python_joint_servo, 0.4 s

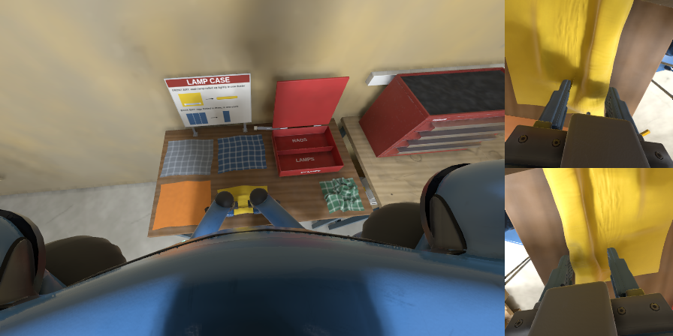R joints -37 -13 100 -3 -83 -53, 312 -53 37, 8 0 -100, 100 0 8, 52. L joints -31 -16 102 -3 -83 -59, 312 86 38, 8 1 -100, -100 0 -8, 52. Torso joints 834. Base. Head -6 63. Camera 93 -6 920, 45 -5 -89, -10 -99 0
right.servo_j([-0.649, -0.228, 1.737, -0.050, -1.443, -0.920])
right.gripper.move(0.052)
left.servo_j([-0.546, -0.276, 1.778, -0.044, -1.441, -1.021])
left.gripper.move(0.052)
torso.move(0.834)
base.move(0.000, 0.000, 0.000)
head.move(-0.102, 1.098)

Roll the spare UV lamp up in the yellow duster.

right.servo_j([-0.720, -0.288, 1.780, -0.113, -1.364, -0.838])
left.servo_j([-0.608, -0.346, 1.824, -0.098, -1.336, -0.947])
